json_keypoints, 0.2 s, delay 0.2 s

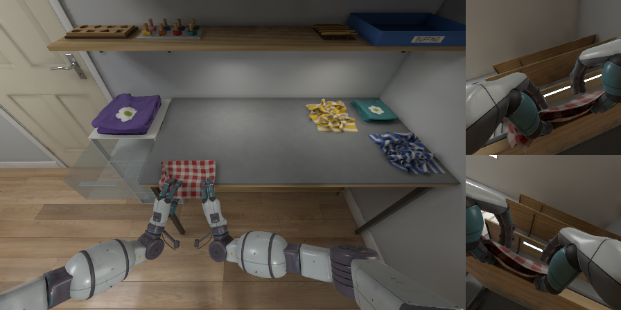R 584 112 804, 97 21 -7, 7 1 100, 40, tips 21 26 153, 30 86 154, 6 87 154. L 583 235 805, 94 -33 -7, -7 1 -100, 31, tips 21 -26 153, 29 -77 155, 6 -78 154. Base. Head 0 49. Camera 162 0 1494, 66 0 -75, 0 -100 0
{"right": {"points": [467.2, 85.8, 813.1, 581.9, 111.2, 774.2, 586.2, 111.9, 834.4], "thumb": [21.4, 25.8, 153.2], "index": [29.7, 86.4, 154.3], "middle": [5.9, 86.6, 154.1]}, "left": {"points": [469.7, 274.2, 813.9, 581.0, 235.6, 779.7, 584.7, 234.8, 830.2], "thumb": [21.3, -26.3, 153.4], "index": [29.4, -77.3, 155.0], "middle": [5.5, -77.5, 154.5]}, "base": [0.0, 0.0, 0.000], "head": [-0.001, 0.851]}

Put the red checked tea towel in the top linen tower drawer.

{"right": {"points": [466.1, 86.0, 815.5, 581.0, 111.3, 779.4, 584.9, 112.0, 834.1], "thumb": [21.5, 25.1, 153.2], "index": [29.7, 79.8, 154.3], "middle": [5.9, 80.0, 154.1]}, "left": {"points": [468.3, 274.5, 816.3, 580.0, 235.7, 787.6, 582.9, 235.1, 827.3], "thumb": [21.7, -36.7, 153.2], "index": [29.4, -75.5, 154.8], "middle": [5.5, -75.6, 153.9]}, "base": [0.0, -0.1, 0.000], "head": [-0.003, 0.851]}
